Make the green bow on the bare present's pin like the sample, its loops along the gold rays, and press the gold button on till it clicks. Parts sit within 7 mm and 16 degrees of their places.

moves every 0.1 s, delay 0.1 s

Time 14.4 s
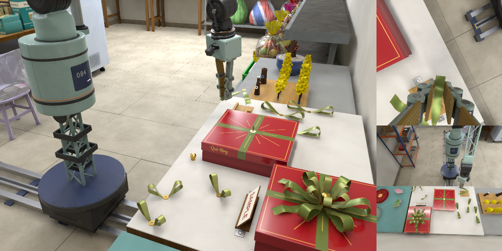C529 R541626548509599509446498584020e475442564

R498489447498499502500
R498491447497499502500
R498492447497499502500
R499493448
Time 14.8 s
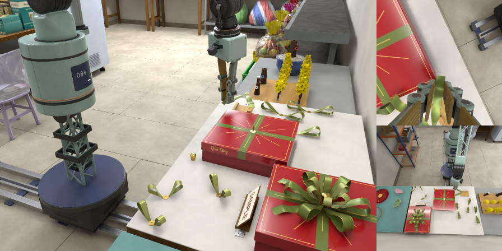C529 R541621525506600507445497584019e471443552

R499494447497499501500
R499495447497499502500
R498496447496499502500
R498497446
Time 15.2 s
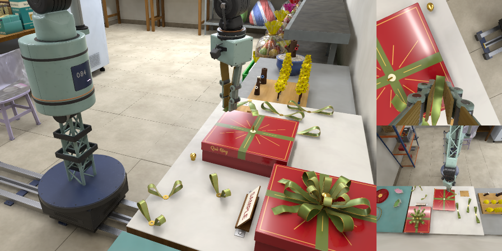C529 R540618503504600506444497583019e468448541

R498498447497500501500
R499501447497499501500
R500503450496499501500
R499505454
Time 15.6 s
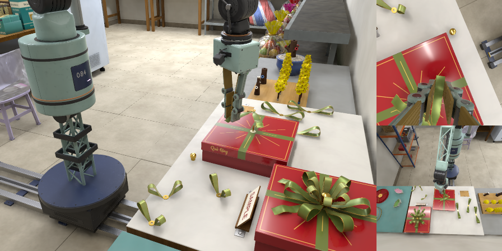C529 R540617481501600503443498582019e466455531

R499506467497500501500
R499506480
R501503492
R501501498
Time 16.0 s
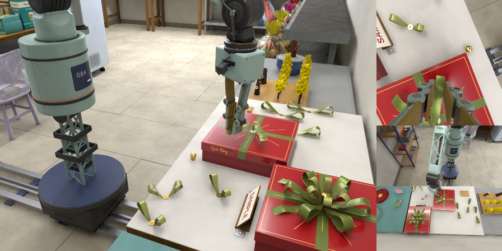C529 R539619466500600502443498582019e466463523

hold
hold
hold
hold
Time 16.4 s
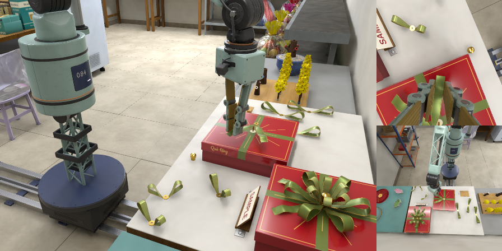C529 R539619465500600500443500582019e466463523

hold
R501500500
hold
hold
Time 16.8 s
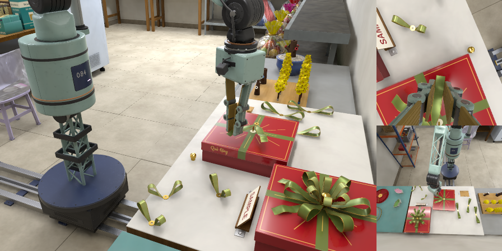C529 R539619465500600500443500582019e466463523

hold
R499501503
R498502505
R497503507
R496504507
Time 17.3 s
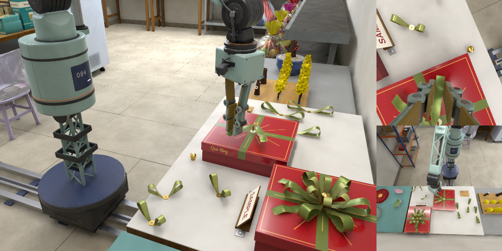C529 R539620466500600500443500582019e466462524

R497505505
R499505502
R500507500
R500509500
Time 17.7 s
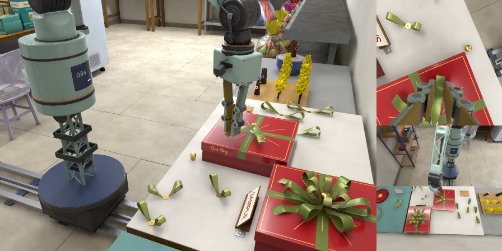C529 R538622468500600500443500582019e466462524

R500511500
R500512500
R500510500
R500507500
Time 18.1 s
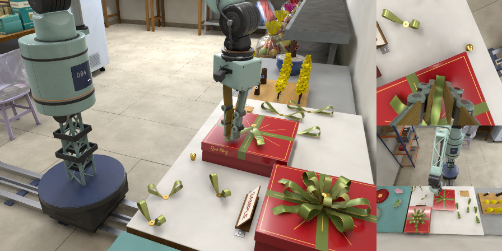C529 R538626468500600500443500582019e467465523

R500503500
hold
hold
hold
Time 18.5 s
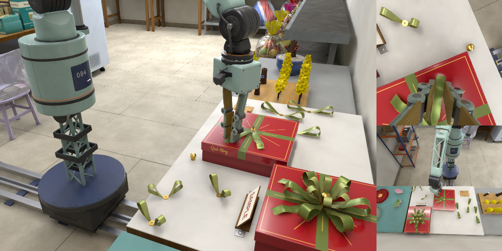C529 R538628468500600500443500582019e468466523

R500500500500500500513
hold
hold
hold
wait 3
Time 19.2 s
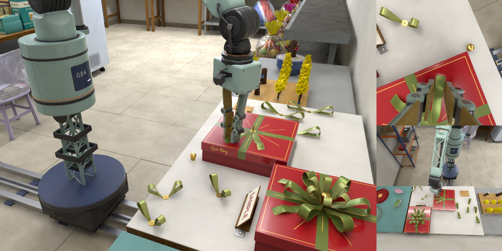C529 R538628468500600500443500582028e468466523

hold
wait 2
R501495500
R503489502500501499500
R511483507501504498500
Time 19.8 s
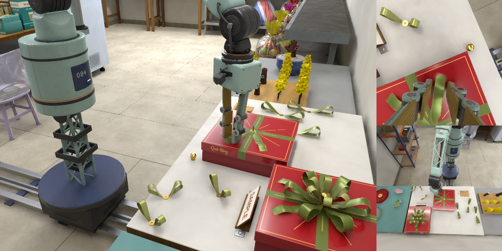C529 R538626468500600500443500582032e468465523

R520480513502507497500
R533483520503511496500
R541486526503514494500
R547490529503515493500
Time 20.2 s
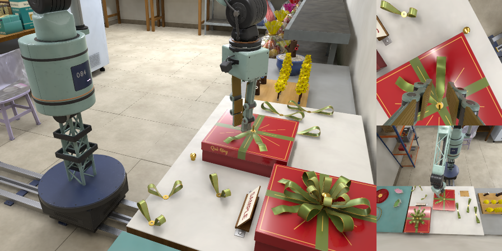C529 R548619475505600502454500589032e468462527

R548492528503516492508
R549494528503516491500
R549496528503516491500
R550498528502516491500
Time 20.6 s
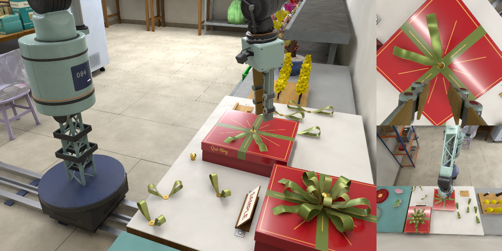C529 R568616487516599504475500597040e474463534

R550500526501516491500
R550504526501516491500
R550507524500516490500
R550513522499516490500
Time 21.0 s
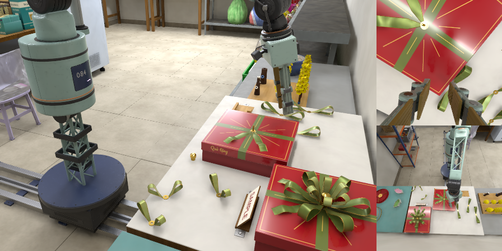C529 R589616498526597500499500600040e481466543

R548518520499516490500
R544525515498515490500
R538528510498514491500
R527525505498510493500
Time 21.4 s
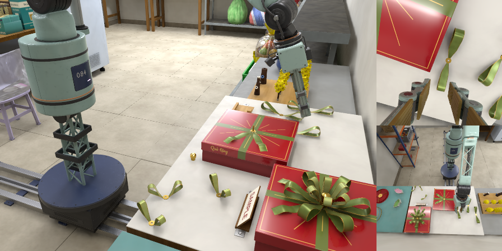C529 R608624505536593492521500598040e490475551

R517518501498507494500
R507508499
hold
R499501500
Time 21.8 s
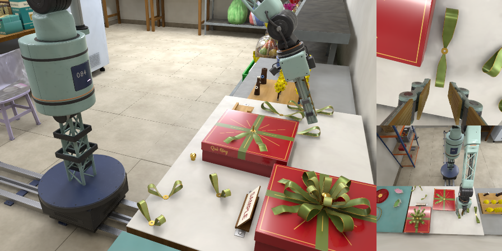C529 R615630506540591487530501595040e494482554

R499501500
hold
hold
R500500499
hold
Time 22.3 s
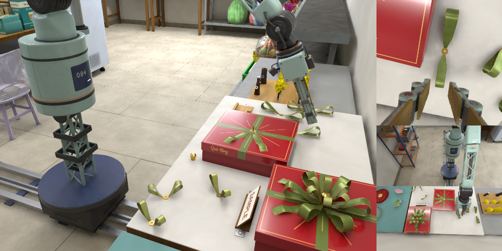C529 R615630506541590487530501595040e494482554

hold
hold
R501505499
R504511499500500500495
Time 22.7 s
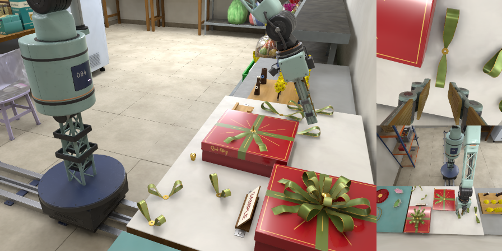C529 R615630506541590487530501595040e494482554

R507519498501501500500
R510523498
R510522497
R508519498
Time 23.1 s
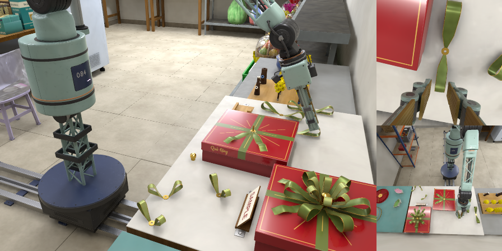C529 R618639505540591488531500595035e496489553

R505512498
R504506499
R502502499
R500501500
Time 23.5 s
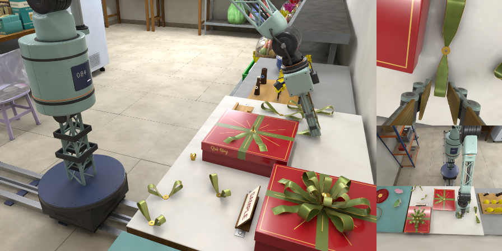C529 R620643505540591487531500595035e498496552

R499501500499500500483
hold
R500499500500500500500
R500500500
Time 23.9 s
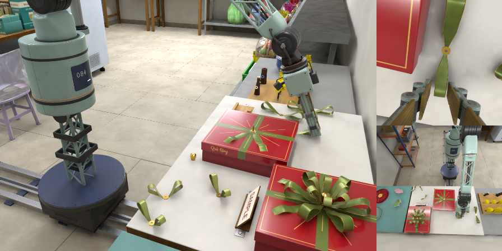C529 R620643504540591487531500595032e498496552

hold
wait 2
R500500500500500500497
hold
R500500500500500500496
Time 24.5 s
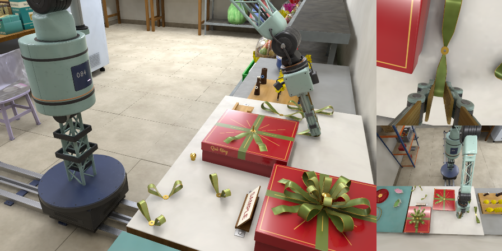C529 R620643504540591487531500595019e498496552

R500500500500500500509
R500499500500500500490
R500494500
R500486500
